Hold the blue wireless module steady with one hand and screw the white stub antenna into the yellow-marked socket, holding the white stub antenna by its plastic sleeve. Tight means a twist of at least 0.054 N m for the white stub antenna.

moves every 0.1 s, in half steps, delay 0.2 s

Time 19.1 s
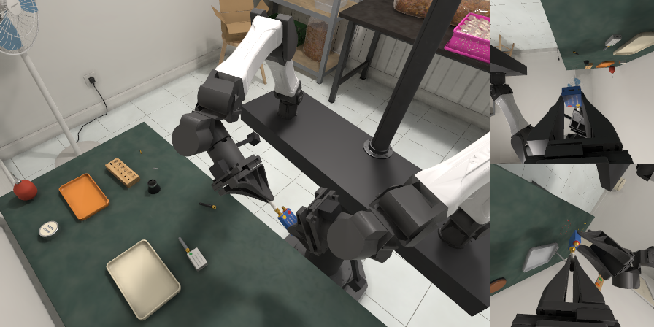C548 R514632343551554433561422483006 L523641335435543563430497429029

R484518499616634406500
R487518502616632404500
R490514502615630399500
R490512502613628395500
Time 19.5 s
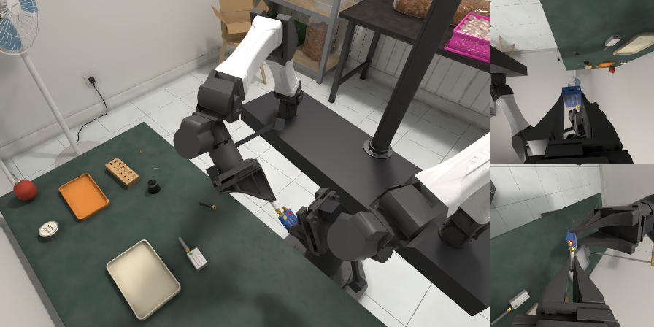C548 R515631342543566438504430428006 L523642335435543563430497429029

R489512503609622397500
R490512504588598418500
R490512504564570443500
R492512506
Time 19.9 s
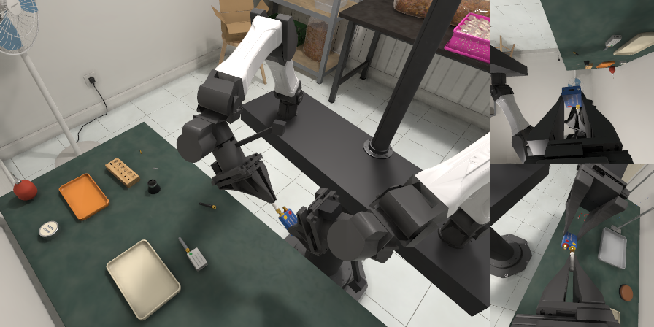C548 R515631342546572448443479421006 L523642335435543563430497429029

hold
R492512506515512496516
R492512503496492516500
R490512502476470536500
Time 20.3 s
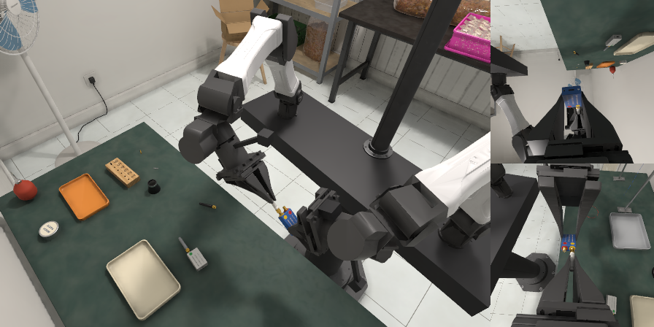C548 R514631342549572451427505432006 L523642335435543563429497429029

R492508500458450554500
R490506496442434572500
R490504490425416586500
R490502490408400597500
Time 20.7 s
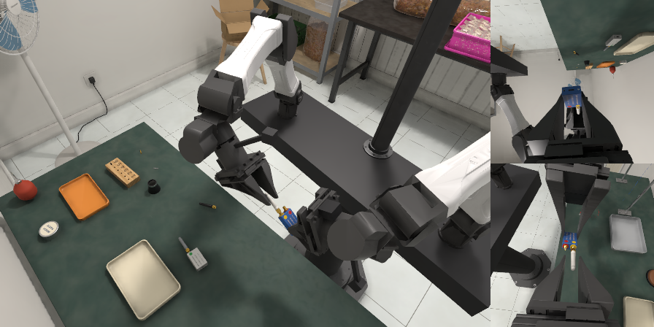C548 R514632342547574451433493426022 L523642335435543563429497429029

R491498489397388606500
R490496490386378612500
R494494492380374612500
R497490494376370611500
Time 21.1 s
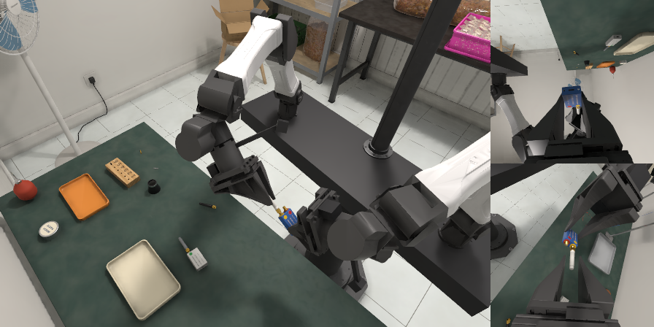C548 R514632342541571442475448418022 L523642335435543563429497429029

R503488497373368608500
R506490503370368605500
R509492506367368602500
R513494507363368601500
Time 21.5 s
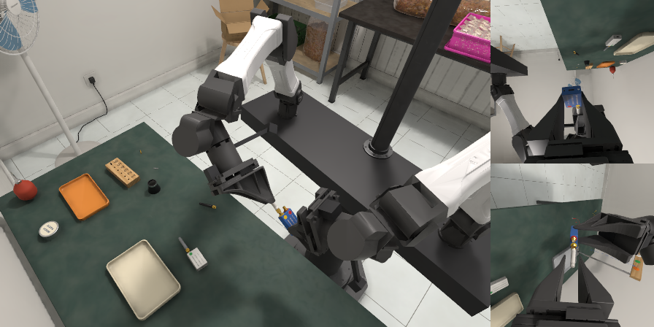C548 R513632341545559433542420458022 L523642335435543563429497429029

R513494507360372601500
R514496505357376601500
R513498507357382601500
R513502507357388604500
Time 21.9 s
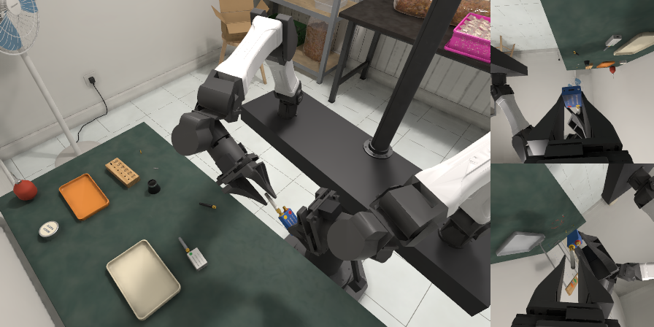C548 R514631342560544434577445533022 L523642335435543563429497429029

R510502507359390608500
R507502504370402605500
R504496499419442561500
R503490489476486507478
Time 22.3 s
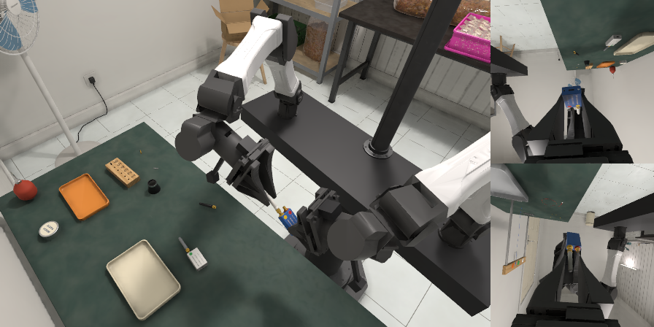C548 R515633343573538443557512581022 L523642335435543563429497429029

R500488486533530463500
R498490487577560430500
R496490487601580411500
R491488486612594405500
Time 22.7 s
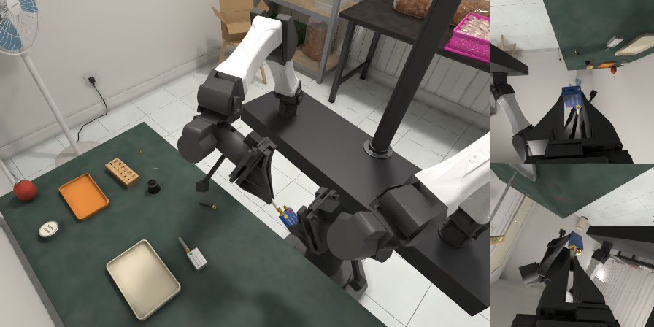C548 R515633343574538445545532583007 L524642336436543563429498429029

R491490486617602402500
R491492489622610401500
R493496493623614402500
R493502496625618403500
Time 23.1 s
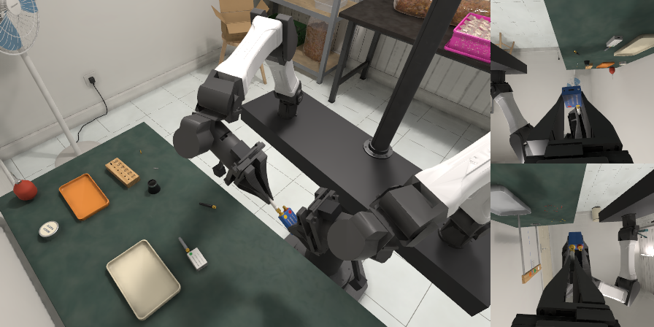C548 R514632342567540437574475562007 L523641335435543563430500428029

R491506497622622404500
R491508497622626404500
R490512499620628405500
R490514499620630405500
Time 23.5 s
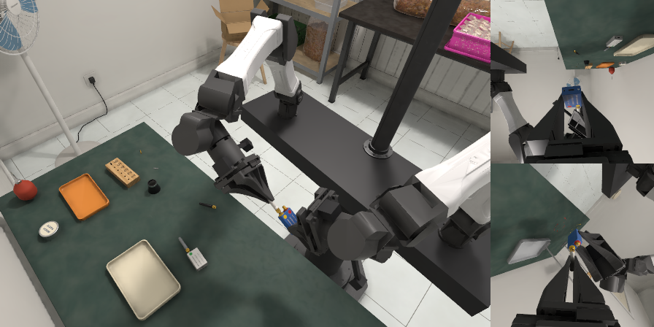C548 R514631342554550432569427501006 L523641335435543563431500428029

R490516502619630404500
R493516504619630401500
R494514506617628397500
R499510507616626392500
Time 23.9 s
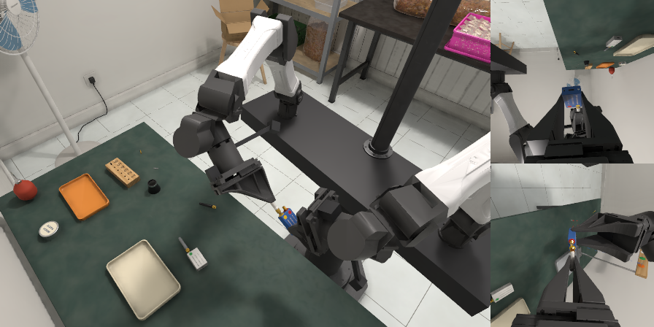C548 R515631342544563436520424439006 L523641335435543563430499428029

R502508507614624388500
R502504507610618390500
R502504507588594410500
hold
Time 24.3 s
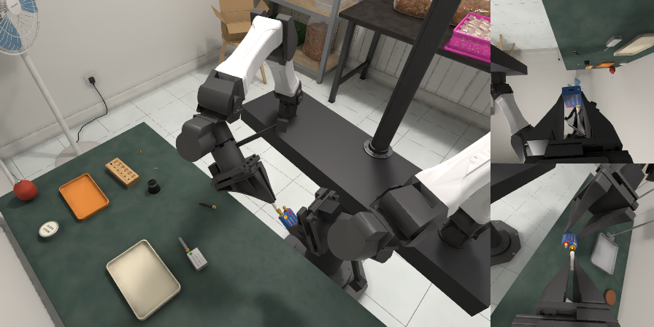C548 R515631342544572446455465418006 L523642335435543563430498429029

hold
R503504508524522476500
R502504507513510487516
R501506504494490509500
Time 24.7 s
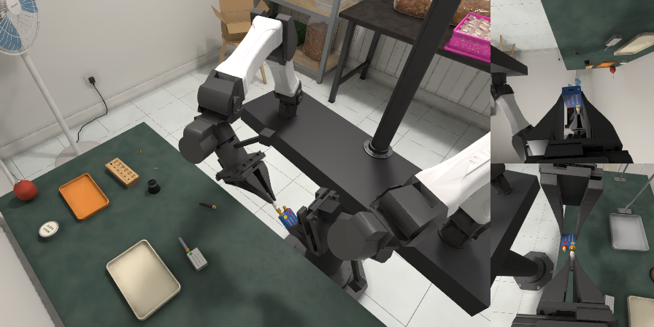C548 R514631342549573452427504432006 L523642335435543563429497429029

R499506501475470531500
R496508499457450553500
R489508495442434572500
R486506492423416587500
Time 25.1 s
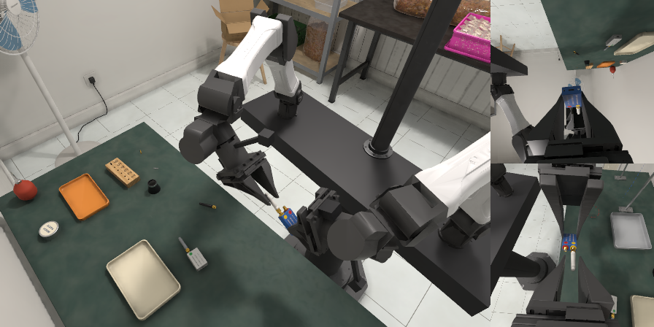C548 R515632342549573452429501430022 L523642335435543563429497429029

R487504490408402600500
R487500490395390608500
R490496490386382612500
R493494493380376612500
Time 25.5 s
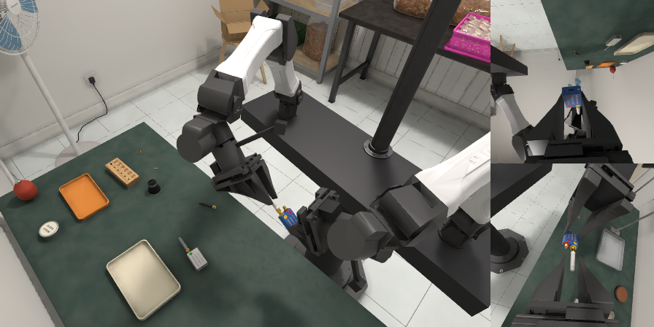C548 R515632342543572445460460417022 L523642335435543563429497429029

R499490496376372611500
R504488499371368606500
R509490503369368604500
R513492507366368601500
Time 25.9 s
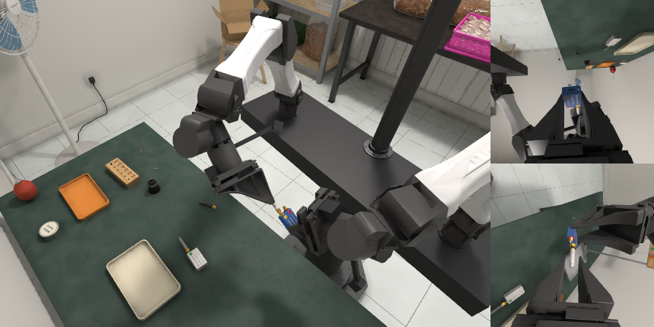C548 R514631341543562434526422443022 L523642335435543563429497429029

R514494508361370600500
R514494508359374600500
R514496508356378600500
R514500508356384602500
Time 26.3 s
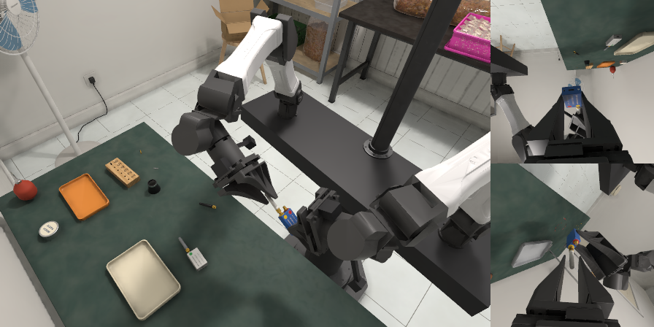C548 R515631342559545433574437524022 L523642335435543563429497429029

R513502510357388604500
R509504508359392608500
R506504508369402604500
R504494499416442561500
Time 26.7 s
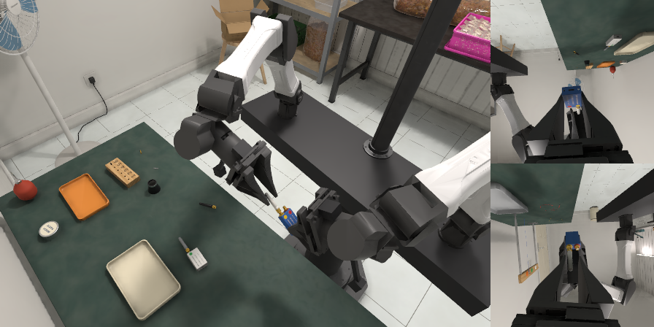C548 R515632343571538441566493575022 L523642335435543563429497429029

R503486489476488507478
R501484484535530461500
R498486484577560430500
R497486486602580412500
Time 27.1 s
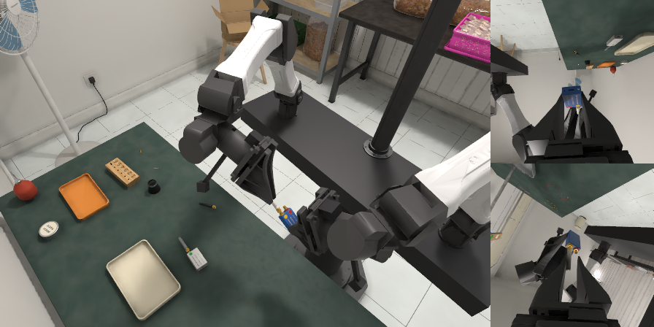C548 R515632343575538446539540583008 L524642336436543564429499430029

R494486486615592405500
R493488485620602402500
R493490487623608402500
R493496490624614401500
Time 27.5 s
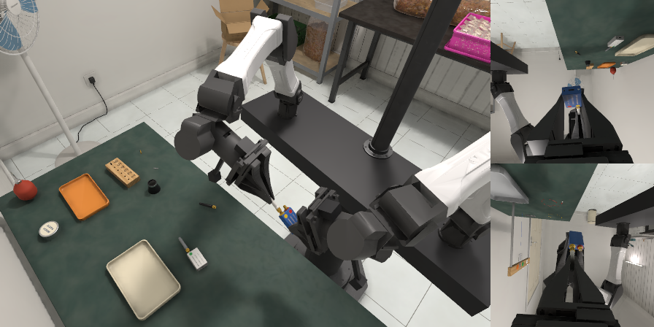C548 R515632342570538439568490572006 L524641336435543563430500429029

R491500494625618403500
R491504494622622404500
R490506496620624405500
R490510496620628405500
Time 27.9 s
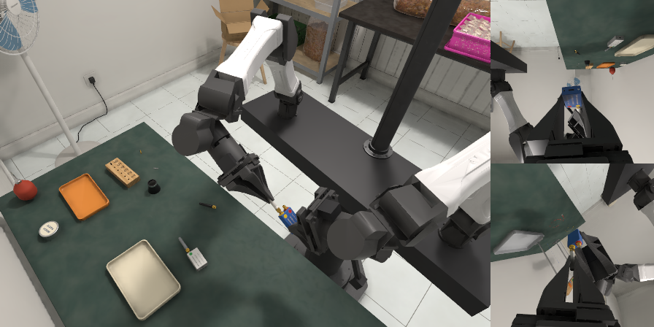C548 R514631342557547433574435518006 L524641336435543563430501428029

R489514497619630404500
R489514500619630404500
R492516503616628401500
R494512503616626398500
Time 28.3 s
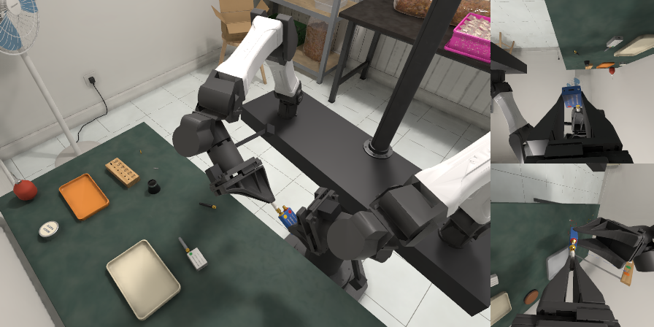C548 R514631342545560434535420451006 L523641335435543563430500428029

R499508504614624391500
R501504504613622387500
R503502503609616388500
R503500503586592408500
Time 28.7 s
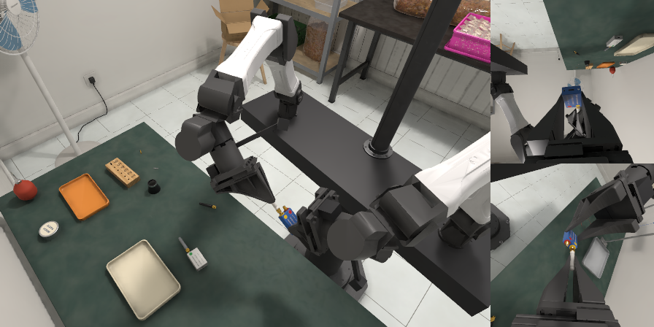C548 R515632342542570443471451418006 L523641335435543563430499429029

R501500501
R501500501538540458500
hold
hold
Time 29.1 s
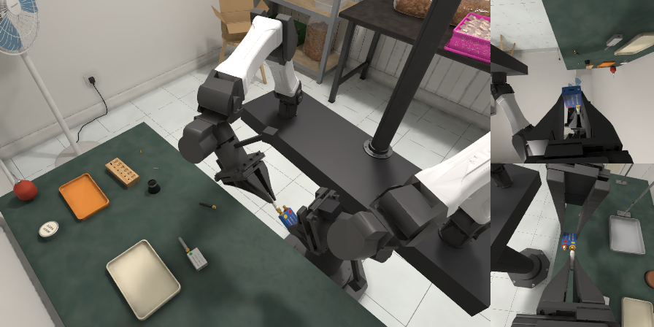C548 R515632342548573451430499429006 L523641335435543563429498429029

R500502500494492506516
R496504499478474526500
R494506497464458546500
R491506494449444562500
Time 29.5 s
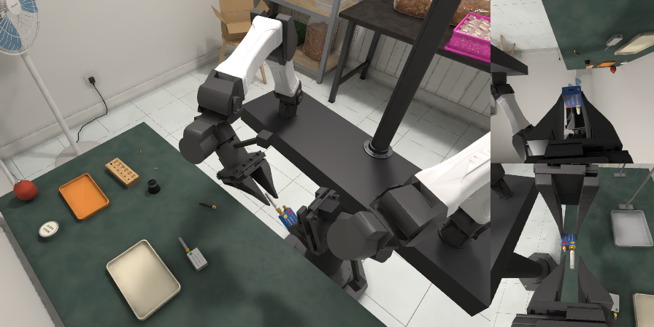C548 R515632342549573453426506433022 L523641335435543563429498429029

R489506492433428577500
R487506490421412590500
R490502490408400597500
R490500490400392603500
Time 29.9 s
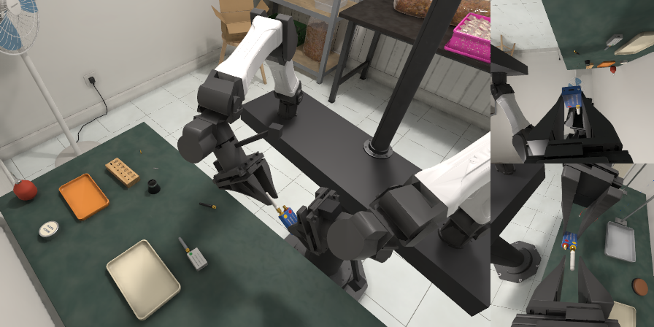C548 R515632342545573448444478420022 L523641335435543563429498429029

R491496489393388605500
R494494489388384603500
R500490492384380599500
R503488494381378596500
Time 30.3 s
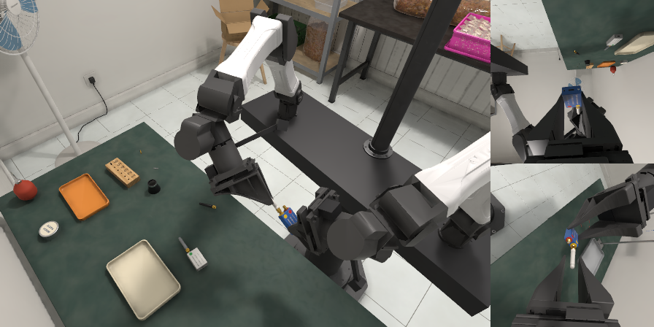C548 R514632341540568439498434425022 L523641335435543563429498429029

R507488498380378595500
R510490501377378592500
R513492504374380589500
R514492505371382590500
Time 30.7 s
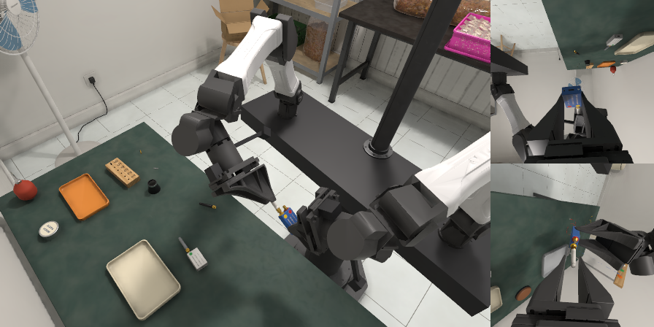C548 R514631342548555432555420474022 L523641335435543563429498429029

R514494503368386590500
R513496504367392591500
R513498507368396592500
R511502508368400595500
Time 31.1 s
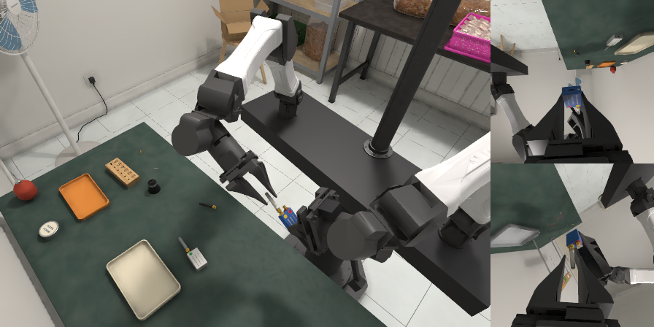C548 R515631342563542435576452544022 L523641335435543563429498429029

R509502511371402598500
R506502508381412594500
R504494499427448552500
R504486487483492503478
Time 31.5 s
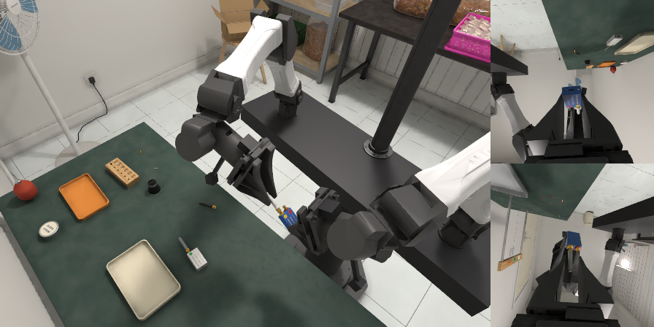C548 R515633344574537444555516582022 L523641335435543563429498429029

R498484482538532458500
R497486483578562428500
R496488485602582412500
R493490485615594405500
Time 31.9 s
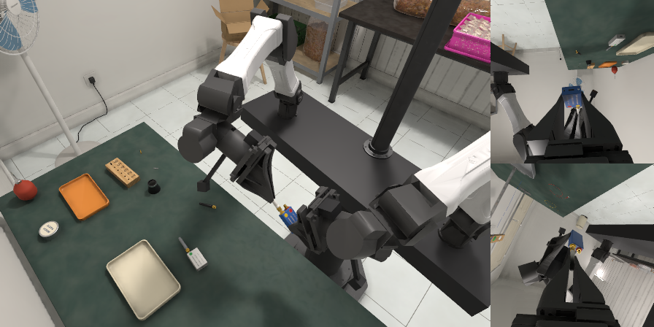C548 R515632343575538445545532583006 L524642336436543564429499430029

R491492486620602402500
R491496489624608401500
R493502493626614402500
R494506497626618402500
